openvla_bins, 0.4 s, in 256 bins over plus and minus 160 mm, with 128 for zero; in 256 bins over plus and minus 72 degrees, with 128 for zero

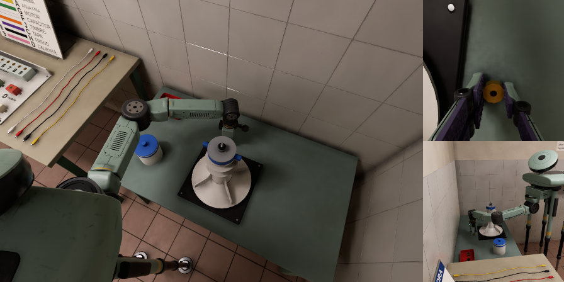R 85 -10 1152, 3 47 88, 24 -86 45, 25. Base. Camera 1029, -3 -47 -88

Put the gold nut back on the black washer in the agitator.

125 94 60 126 106 88 41 128 128 128
